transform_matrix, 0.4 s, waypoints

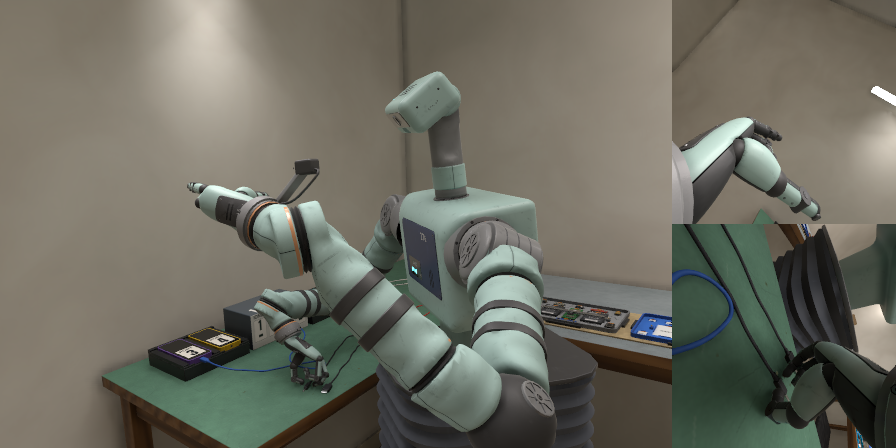R 322 -149 3, 17 30 -94, -87 49 0, 10, tips 14 23 90, 15 56 91, 6 37 62. L 453 215 496, -7 -100 5, -98 6 -21, 61, tips 13 11 103, 13 -89 104, 5 -37 63. Base. Camera 431 951 566, -17 -97 -17, -98 18 -5
right matrix: -0.463 -0.870 0.167 0.322 -0.818 0.493 0.297 -0.149 -0.341 0.001 -0.940 0.003; gripper: 0.010; thumb: 0.014 0.023 0.090; index: 0.015 0.056 0.091; middle: 0.006 0.037 0.062
left matrix: -0.202 -0.977 -0.071 0.453 0.063 0.059 -0.996 0.215 0.977 -0.205 0.049 0.496; gripper: 0.061; thumb: 0.013 0.011 0.103; index: 0.013 -0.089 0.104; middle: 0.005 -0.037 0.063
base: 0.000 0.000 0.000

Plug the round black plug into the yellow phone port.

right matrix: -0.455 -0.874 0.170 0.322 -0.822 0.486 0.298 -0.148 -0.343 -0.004 -0.939 -0.001; gripper: 0.002; thumb: 0.014 0.028 0.090; index: 0.015 0.049 0.091
left matrix: -0.201 -0.977 -0.067 0.453 0.059 0.056 -0.997 0.215 0.978 -0.205 0.047 0.496; thumb: 0.013 0.010 0.103; index: 0.014 -0.089 0.104; middle: 0.005 -0.036 0.063
base: 0.000 0.000 -0.001
